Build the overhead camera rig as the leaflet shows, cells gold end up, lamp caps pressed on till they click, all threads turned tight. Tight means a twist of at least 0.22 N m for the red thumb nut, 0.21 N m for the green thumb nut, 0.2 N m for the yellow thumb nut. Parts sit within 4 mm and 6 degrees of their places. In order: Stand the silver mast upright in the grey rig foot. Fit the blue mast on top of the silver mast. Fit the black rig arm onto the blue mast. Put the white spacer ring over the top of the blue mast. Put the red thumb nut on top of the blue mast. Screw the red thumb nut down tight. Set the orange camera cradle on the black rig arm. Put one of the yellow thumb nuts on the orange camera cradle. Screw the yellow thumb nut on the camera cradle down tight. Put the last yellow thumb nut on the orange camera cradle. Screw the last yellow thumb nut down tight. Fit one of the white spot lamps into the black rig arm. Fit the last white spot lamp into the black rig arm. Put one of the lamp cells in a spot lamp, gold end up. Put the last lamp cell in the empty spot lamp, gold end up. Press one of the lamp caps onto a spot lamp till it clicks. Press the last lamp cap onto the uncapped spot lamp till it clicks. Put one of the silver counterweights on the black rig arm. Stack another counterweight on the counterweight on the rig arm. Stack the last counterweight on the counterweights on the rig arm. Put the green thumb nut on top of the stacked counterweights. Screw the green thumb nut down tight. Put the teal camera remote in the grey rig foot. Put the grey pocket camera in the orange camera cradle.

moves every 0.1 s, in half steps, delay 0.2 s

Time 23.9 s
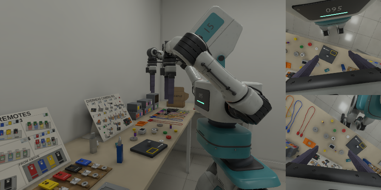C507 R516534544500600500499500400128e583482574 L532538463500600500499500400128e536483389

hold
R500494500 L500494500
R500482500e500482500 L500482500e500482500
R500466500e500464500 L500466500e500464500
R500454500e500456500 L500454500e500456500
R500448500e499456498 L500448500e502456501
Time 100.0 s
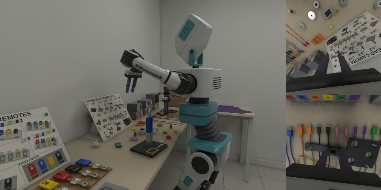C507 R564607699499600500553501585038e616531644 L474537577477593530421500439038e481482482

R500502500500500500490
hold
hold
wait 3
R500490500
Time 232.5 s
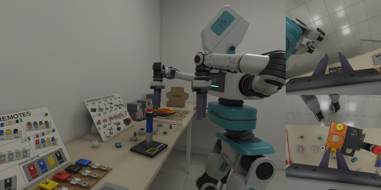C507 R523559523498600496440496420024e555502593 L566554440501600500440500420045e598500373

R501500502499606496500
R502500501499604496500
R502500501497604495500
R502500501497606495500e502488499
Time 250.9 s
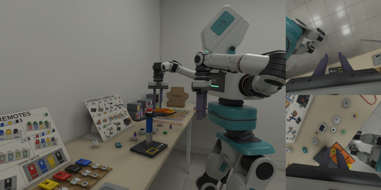C507 R523559523498600496600501493024e559488592 L566554440501600500440500420045e598500373

hold
R498500499500502500511
hold
hold
hold
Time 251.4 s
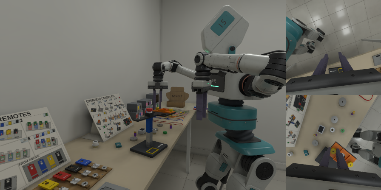C507 R523559523498600496599501489024e559487592 L566554440501600500440500420045e598500373

R502500501
hold
hold
R502480501
R501460502
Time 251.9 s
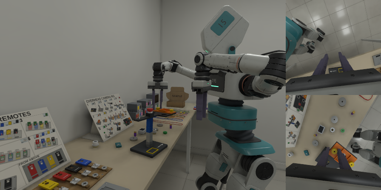C507 R523559523498600497599501488034e559487592 L566554440501600500440500420045e598500373

R498460514500494500500
R495480530500488500518
R491508551502480499500
R487532569502470499500
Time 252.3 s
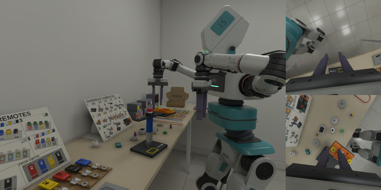C507 R523553524498600497599502490035e561485593 L566554440500600500440500420045e598500373

R488552574502466499500
R490564568504466499500e512530537
R492572546504474499500
R496578526502482499500
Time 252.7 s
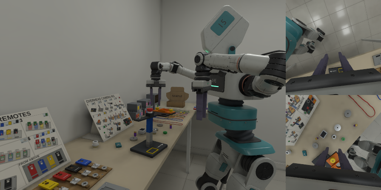C507 R521559538500600497599501510051e564491602 L566554440501600500440500420045e598500373

R498590512
R499598504
R500594500
R501578498
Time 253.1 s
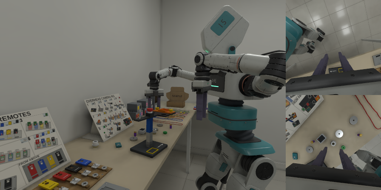C507 R520576545501600499597499525053e563498605 L566554440501600500440500420045e598500373

R500552500
R500526500
R500510500
hold
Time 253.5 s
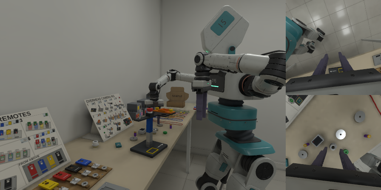C507 R520593545501600500597499524053e561505604 L566554440501600500440500420045e598500373

hold
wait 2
R500520500502498501500
R498540499e492512491
R498548499e492514491
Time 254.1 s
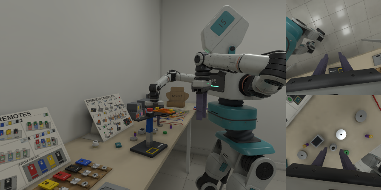C507 R520595545501600499597500524053e561506604 L566554440501600500440500420045e598500373

R498542499499500502460
R500528500499500502460
R501514498500500500460
R500504500
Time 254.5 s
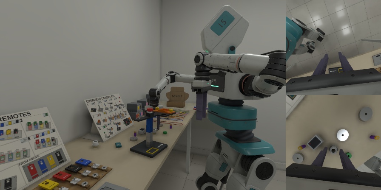C507 R519604545500600500597500525053e559509603 L566554440501600500440500420045e598500373

R500500500500500500460
R500500500500500500470
R500500500
hold
